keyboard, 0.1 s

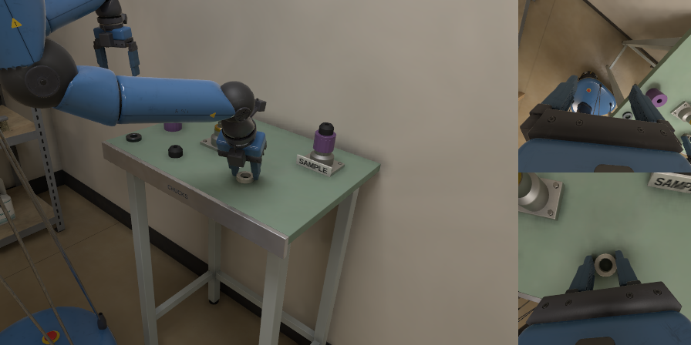R -2 441 813, 13 88 45, 96 0 -27, 40. L -396 333 1199, 7 100 4, 96 -6 -26, 94. Base. Camera 464, 3 48 88, 100 -6 0

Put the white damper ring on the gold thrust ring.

R> a3 r11 w9 x10
